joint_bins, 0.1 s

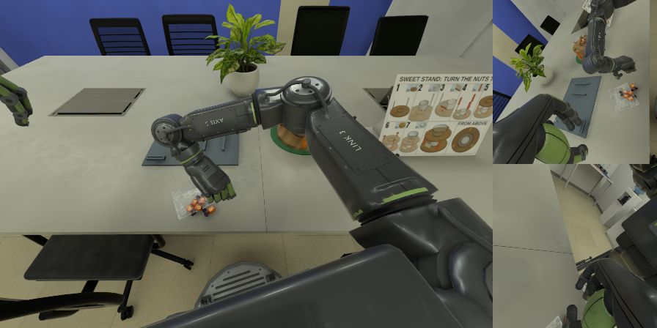R joints 95 3 -103 84 -58 106 44, 354 -10 72, -1 0 -100, -80 -60 1, 14, tips 17 26 107, 17 68 108, 6 43 74, -10 40 66, -21 39 60. L joints 125 67 -91 90 125 -89 -29, 425 314 339, 0 0 -100, -48 88 0, 29, tips 15 -25 125, 24 -68 125, 7 -69 125, -10 -40 66, -21 -39 59. Torso joints 292. Base. Head -16 50. Camera 96 -18 506, 61 -17 -77, -27 -96 0

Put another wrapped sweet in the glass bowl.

124 119 133 128 119 136 121 39 128 128 128 128 128 128 128 128 128 128 128 128 128 128 128 131 124 129 123 129 124 129 77 128 128 128 128 128 128 128 128 128 128 128 128 128 128 128 120 128 128 128 128 128
